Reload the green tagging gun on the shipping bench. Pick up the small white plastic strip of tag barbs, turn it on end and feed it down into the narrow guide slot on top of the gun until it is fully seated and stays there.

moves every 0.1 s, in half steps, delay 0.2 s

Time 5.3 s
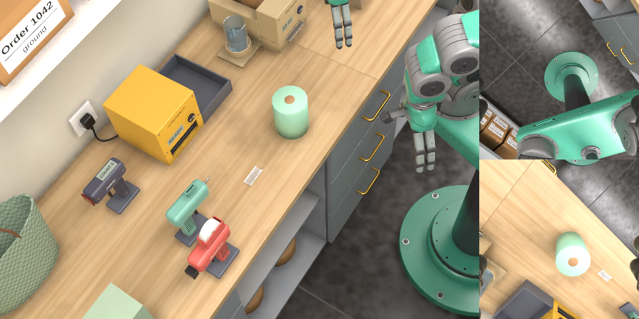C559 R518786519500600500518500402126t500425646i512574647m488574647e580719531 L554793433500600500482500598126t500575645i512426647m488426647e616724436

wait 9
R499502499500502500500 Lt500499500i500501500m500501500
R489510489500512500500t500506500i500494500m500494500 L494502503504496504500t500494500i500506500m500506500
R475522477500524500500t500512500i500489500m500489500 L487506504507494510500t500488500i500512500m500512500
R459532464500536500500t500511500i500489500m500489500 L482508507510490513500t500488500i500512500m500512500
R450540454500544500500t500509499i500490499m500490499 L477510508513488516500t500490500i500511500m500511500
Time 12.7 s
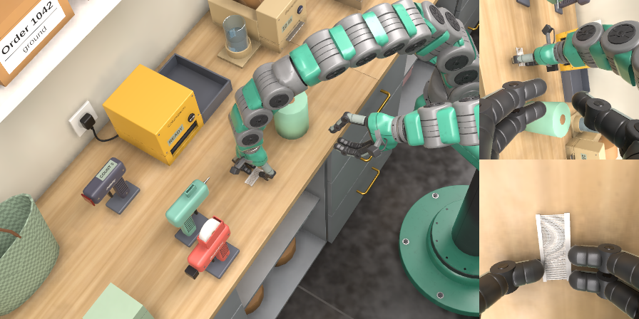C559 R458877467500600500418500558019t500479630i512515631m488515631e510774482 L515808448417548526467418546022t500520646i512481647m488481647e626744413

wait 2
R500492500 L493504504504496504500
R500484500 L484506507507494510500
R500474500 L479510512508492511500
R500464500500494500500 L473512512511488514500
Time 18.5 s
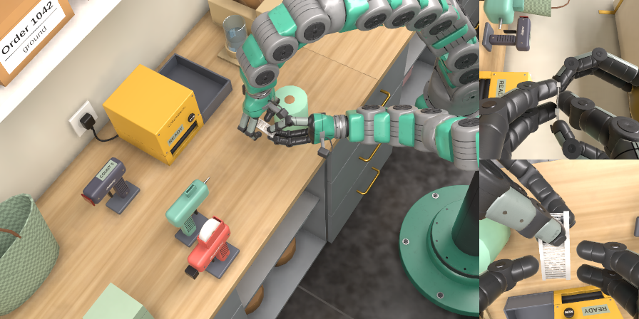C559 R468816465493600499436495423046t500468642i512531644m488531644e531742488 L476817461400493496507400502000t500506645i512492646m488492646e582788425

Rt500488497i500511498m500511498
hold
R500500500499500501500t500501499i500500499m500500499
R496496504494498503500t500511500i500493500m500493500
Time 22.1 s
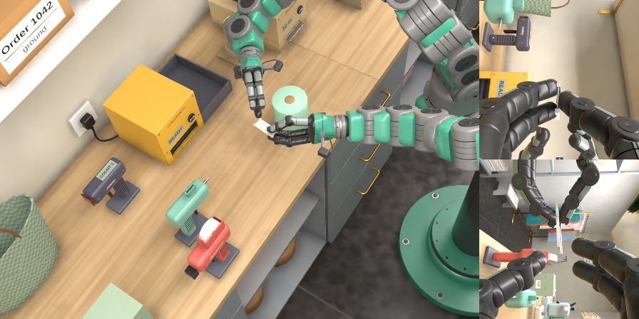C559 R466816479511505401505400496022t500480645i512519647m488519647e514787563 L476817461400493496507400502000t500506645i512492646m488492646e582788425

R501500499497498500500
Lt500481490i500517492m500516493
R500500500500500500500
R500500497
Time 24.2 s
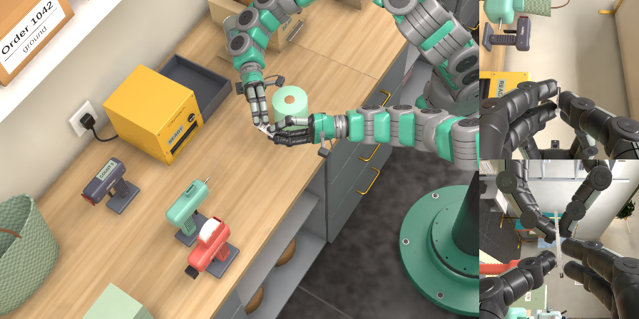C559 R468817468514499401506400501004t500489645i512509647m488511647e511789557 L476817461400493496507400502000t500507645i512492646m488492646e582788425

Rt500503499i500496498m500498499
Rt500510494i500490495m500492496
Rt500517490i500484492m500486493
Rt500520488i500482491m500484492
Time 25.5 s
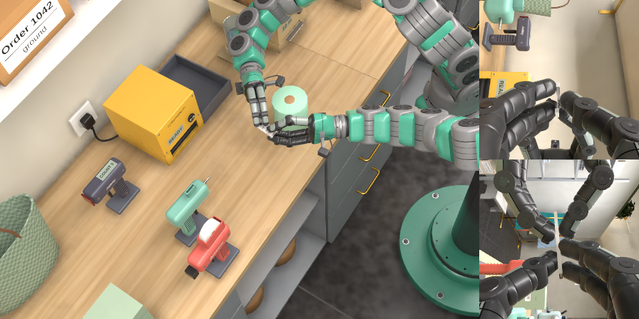C559 R468817468514499401506400501000t500493645i512507647m488508646e511789557 L476817461400493496507400502003t500510646i512489647m488490647e582788425

Lt500514500i500487500m500487500
Lt500509500
hold
hold
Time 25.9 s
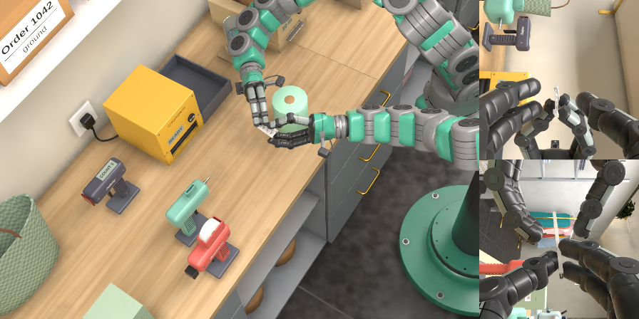C559 R468817468514499401506400501000t500493645i512507647m488508646e511789557 L476817461400493496507400502034t500526646i512474647m488475647e582788425

hold
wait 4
L507500499
L526502495
R497498503501500501500 L545502489500500497500
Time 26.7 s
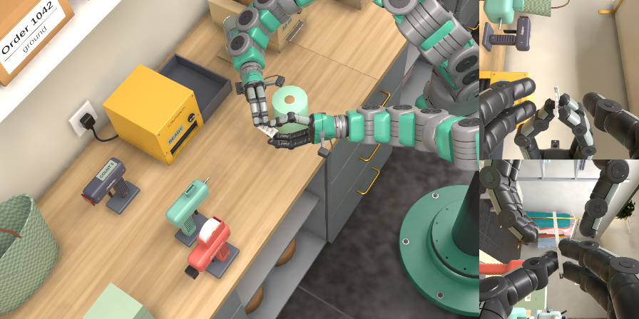C559 R468817468514499401506400501000t500493645i512507647m488508646e511789557 L476817461400493496507400502042t500530646i512471647m488471647e582788425

R490494513506500509500 L567502485496504493500
R480490508514500517500 L572498477490510487500e560458450
R468480487525502529500 L567494474482520479500e576430446
R461472466532502539500 L556492468476524470500
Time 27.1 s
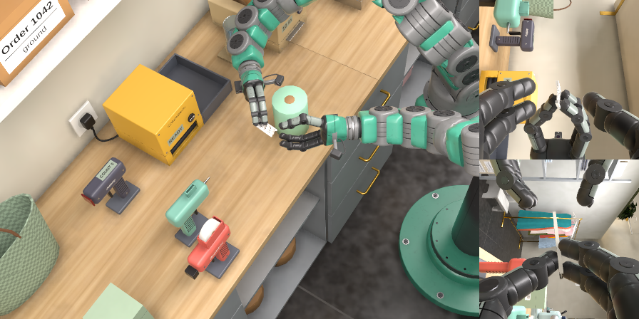C559 R467816469514502401509400500000t500493645i512507647m488508646e511788557 L485818459400496497504400503042t500530646i512471647m488471647e588786419

R461470457535502541500 L550488468475526466500
R457472456536502543500 L546490472475526466500
R457474456536502543500 L540488475479524470500
R460478456536504543500 L531492481483520474500
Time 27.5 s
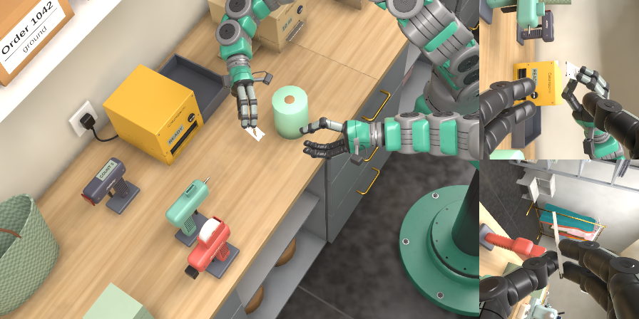C559 R459812464510526404534408478000t500493645i512507647m488508646e510774547 L498817453402515511487403519042t500530646i512471647m488471647e604770409

R457482458536504543500 L521492485488514481500
R455490457536504543500 L513494490490510487500
R455502457536504543500 L506498497
R455512457536504543500
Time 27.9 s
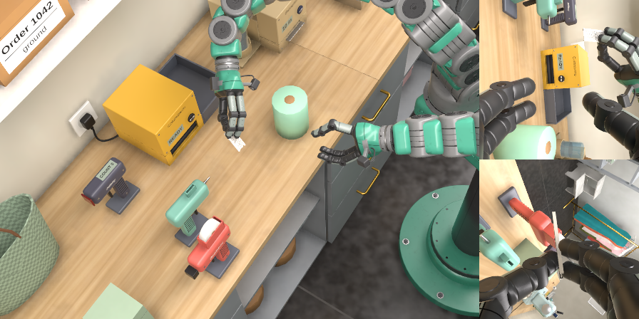C559 R449807455497553415559432456000t500493645i512507647m488508646e511760531 L505815448408534521474410534042t500530646i512471647m488471647e615757409

R454520458538504544500
R457524461536502543500
R462522467531502537500
R468518473525504531500
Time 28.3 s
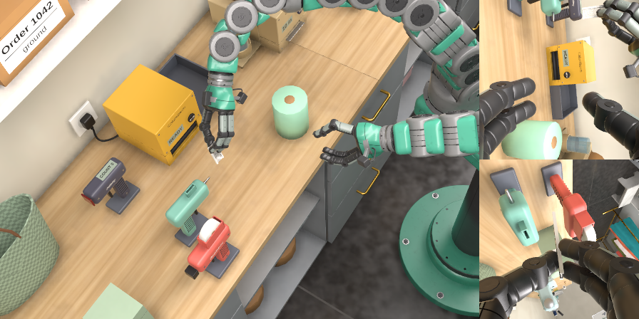C559 R439809447477570432574468441000t500493644i512507647m488508646e514753514 L506815448410537522472411537042t500530646i512471647m488471647e616755409

R478514480517502523500t500518490m500484492
R485508487511502514500
hold
R499502499
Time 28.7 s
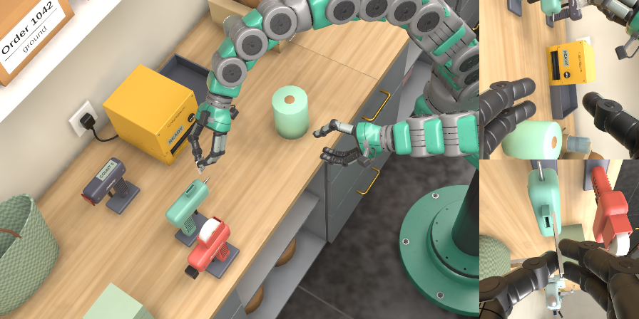C559 R431813441461574446578496438000t500493644i512507647m488508646e517751502 L506815448410537522472411537042t500530646i512471647m488471647e616755409

hold
hold
R500502500
hold
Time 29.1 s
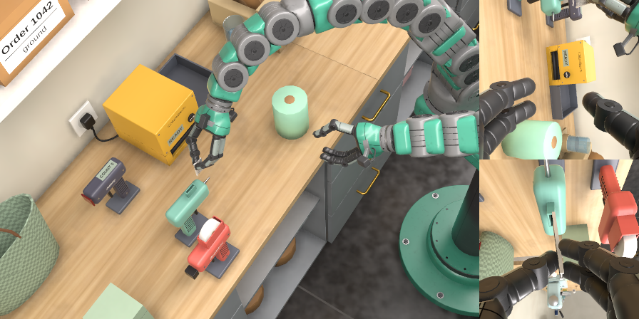C559 R430813441458574448578500437000t500493645i512507647m488508646e518751500 L506815448410537522472411537042t500530646i512471647m488471647e616755409

R500502500
R500504500
hold
hold
hold
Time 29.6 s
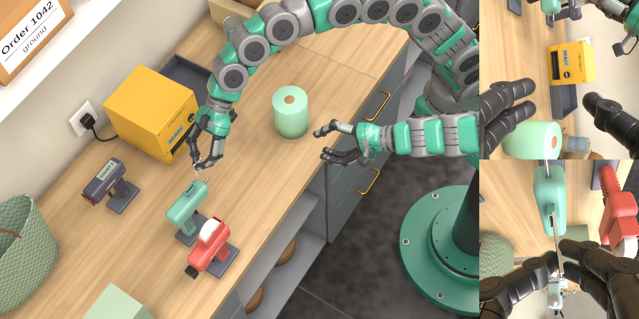C559 R430814441458574448577500437000t500493645i512507647m488508646e518752500 L506815448410537522472411537042t500530646i512471647m488471647e616755409

R490502493499498499500
R478506486496496496500
R465510476494494491500
R461512471493494490500
R471514478493496493500
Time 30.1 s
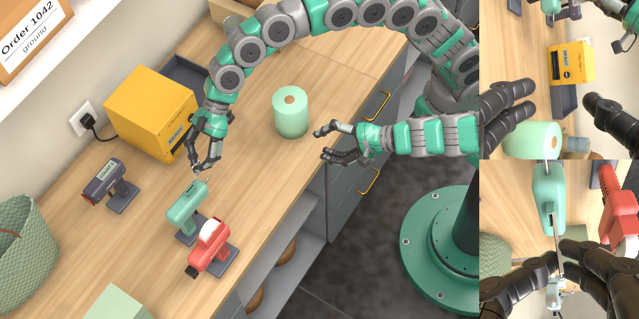C559 R429814440459574447578498438000t500493645i512507647m488508646e514754499 L506815448410537522472411537042t500530646i512471647m488471647e616755409

R483518488
R492510494497498500500
R497510494
hold
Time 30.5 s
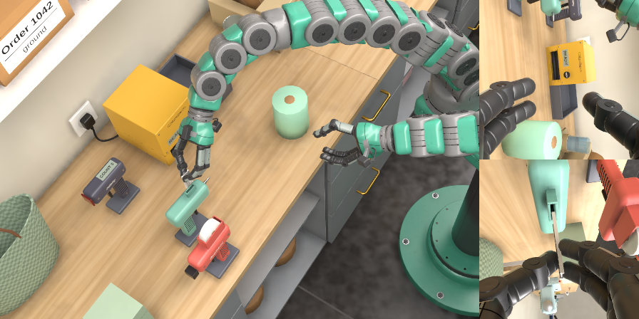C559 R422817435466575443580491441000t500493645i512507647m488508646e505762496 L506815448410537522472411537042t500530646i512471647m488471647e616755409

hold
hold
hold
hold
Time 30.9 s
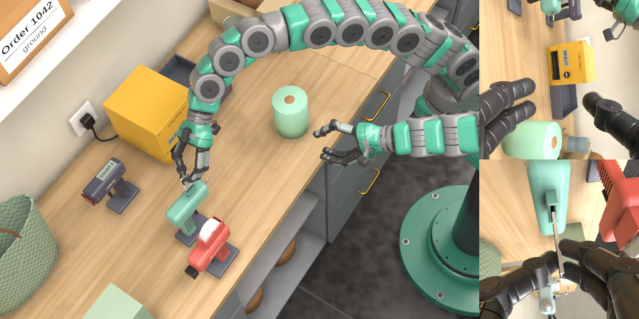C559 R422819434467574442581490442000t500493645i512507647m488508646e504763496 L506815448410537522472411537042t500530646i512471647m488471647e616755409

R500498500
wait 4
R501502501
R501504501
R500506500
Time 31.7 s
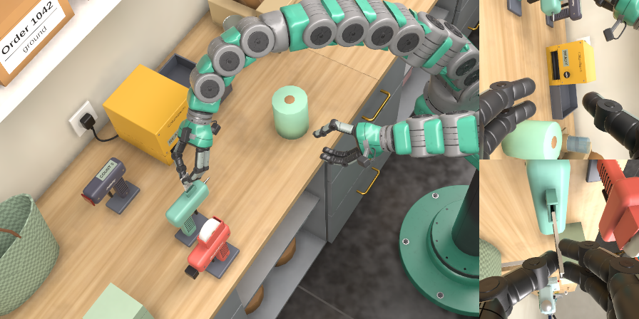C559 R422818434467574442581490442000t500493645i512507647m488508646e504763496 L506815448410537522472411537042t500530646i512471647m488471647e616755409

R500506500
R500504500
hold
hold
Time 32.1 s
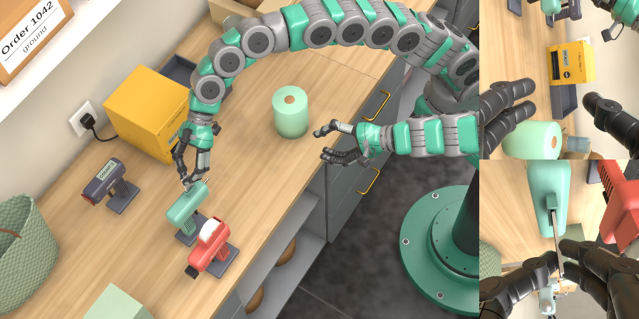C559 R422820434467574442581490441000t500493645i512507647m488508646e504763496 L506815448410537522473411537042t500530646i512471647m488471647e616755409

hold
R500504500
R500510500
R500512500
R500510500
R500510500
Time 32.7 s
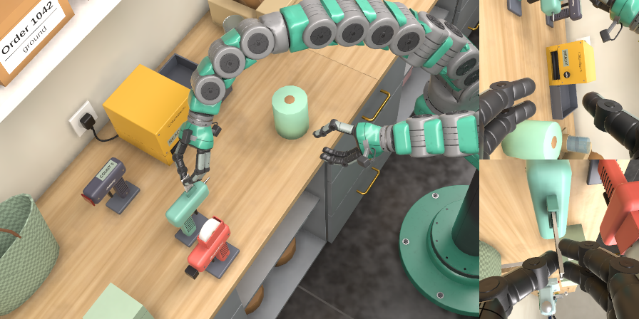C559 R422821434467574442581490442000t500493645i512507647m488508646e504763496 L506815448410537522472411537042t500530646i512471647m488471647e616755409

R500512500
R500512500
R500512500
R500512500
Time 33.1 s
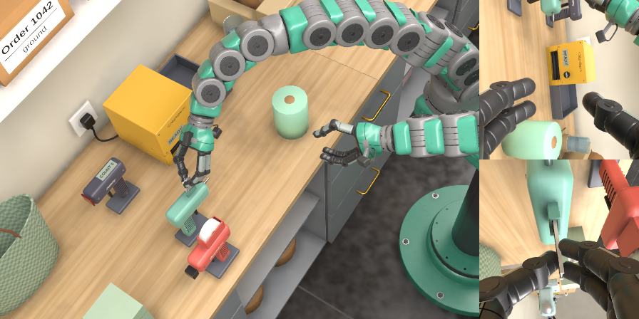C559 R422823434467574442581490442000t500493645i512507647m488508646e504764496 L506815448410537522472411537042t500530646i512471647m488471647e616755409

R499512501
R499512501
R500514500t500517491i500482491
R500500500
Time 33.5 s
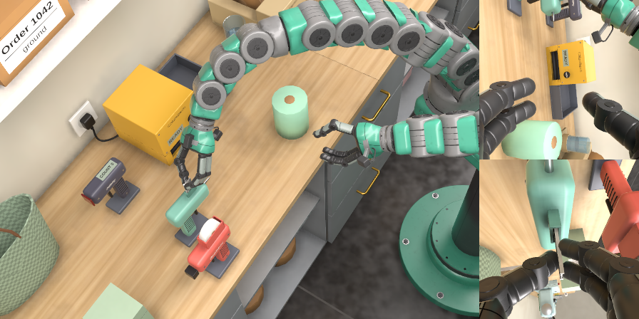C559 R422825434467574442581490442000t500493644i512507647m488508646e504765497 L506815448410537522472411537042t500530646i512471647m488471647e616755409

hold
hold
hold
hold
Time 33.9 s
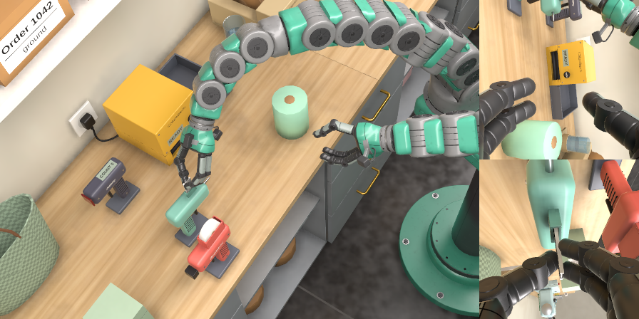C559 R422825434467574442581490442000t500493645i512507647m488507646e504765497 L506815448410537522472411537042t500530646i512471647m488471647e616755409

hold
Rt500511495i500489495m500490496
Rt500502499i500498499m500498499
Rt500499500i500501500m500501500
Rt500499500i500501500m500501500
Rt500498500i500502500m500502500
Rt500498500i500502500m500502500
Rt500492500i500509500m500508500
Rt500487500i500513500m500513500
Rt500483500i500517499m500517500
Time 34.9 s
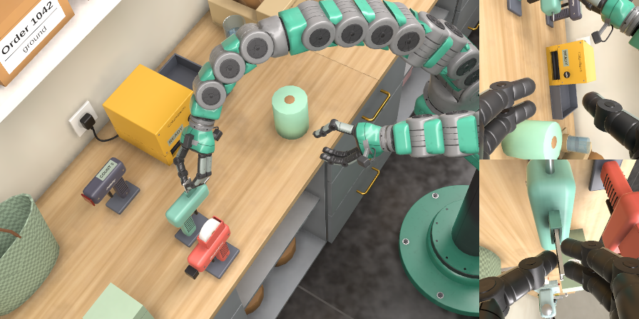C559 R422825434467574442581490442003t500490645i512510647m488510647e504765497 L506815448410537522472411537042t500530646i512471647m488471647e616755409

Rm500512500
Ri500508500
hold
hold
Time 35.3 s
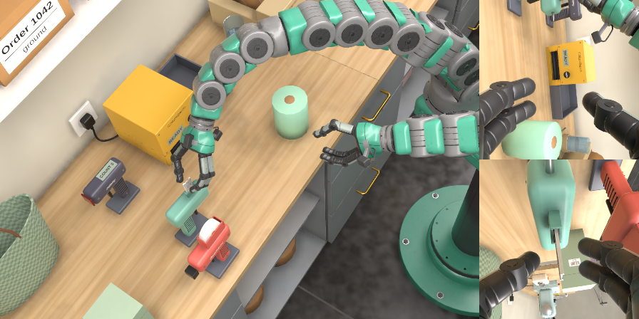C559 R422825434467574442581490442034t500474645i512525646m488525647e504765497 L506815448410537522472411537042t500530646i512471647m488471647e616755409

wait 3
R503496503
R506488509
R510478519
R515464527
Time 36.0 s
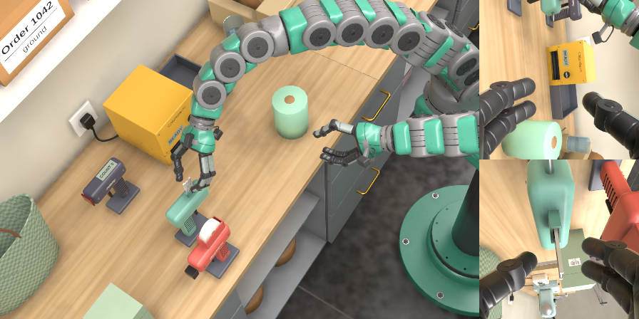C559 R422825435467574442581490441039t500471645i512528647m488528647e504765497 L506815448410537522472411537042t500530646i512471647m488471647e616755409

R521452536
R525442543
R523440544
R521446538
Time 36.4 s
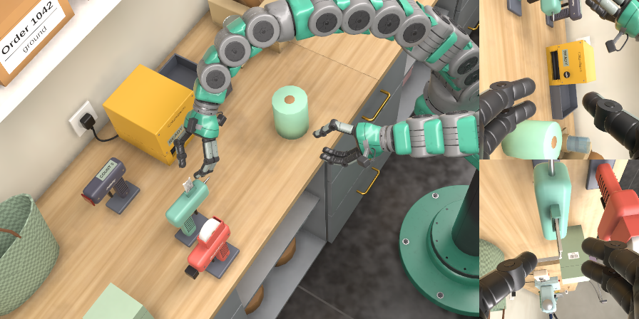C559 R426816441466574442580491441039t500471645i512528647m488528647e508759502 L506815448410537522473411537042t500530646i512471647m488471647e616755409

R517454531
R512468521
R508482514
hold
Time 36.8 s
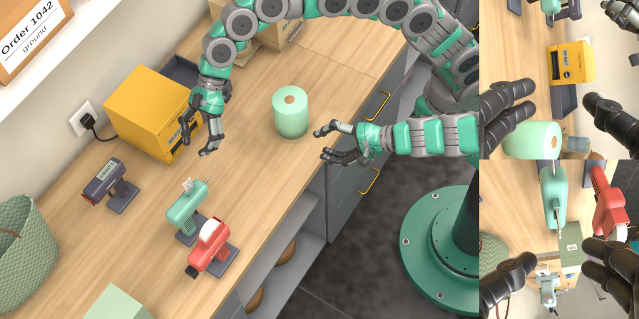C559 R430805449466574442580491441039t500471645i512528647m488528647e514752508 L506815448410537522473411537042t500530646i512471647m488471647e616755409

hold
hold
R500500500
hold
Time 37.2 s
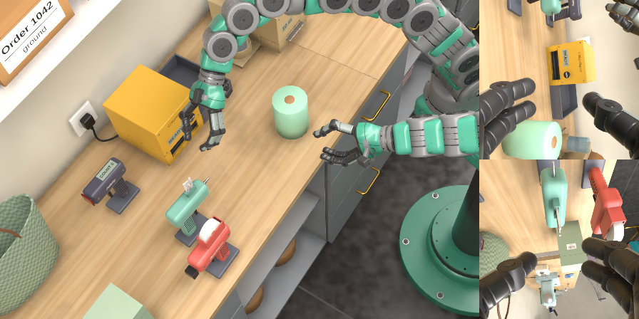C559 R431804450467574442581490441039t500471645i512528647m488528647e515750510 L506815448410537522472411537042t500530646i512471647m488471647e616755409

hold
hold
hold
hold
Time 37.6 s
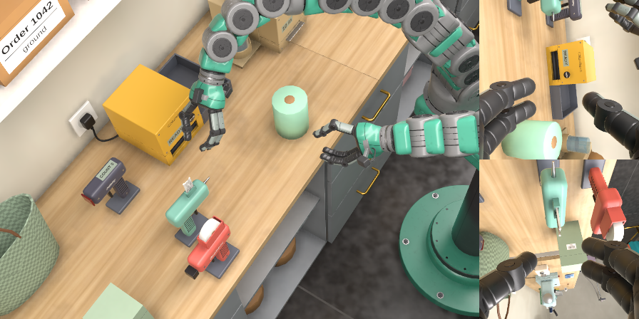C559 R431804450467574442581490441039t500471645i512528647m488528647e515750509 L506815448410537522472411537042t500530646i512471647m488471647e616755409

hold
hold
hold
hold
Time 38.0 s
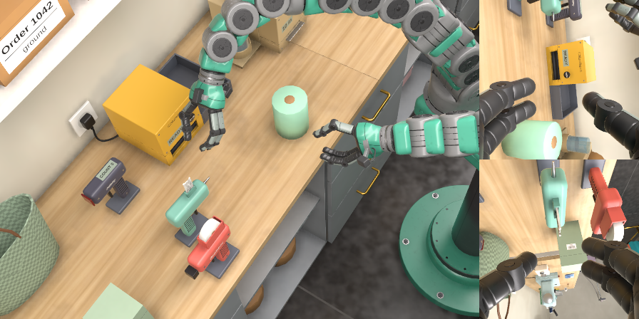C559 R431804450467574442581490441039t500471645i512528647m488528647e515750509 L506815448410537522472411537042t500530646i512471647m488471647e616755409

done
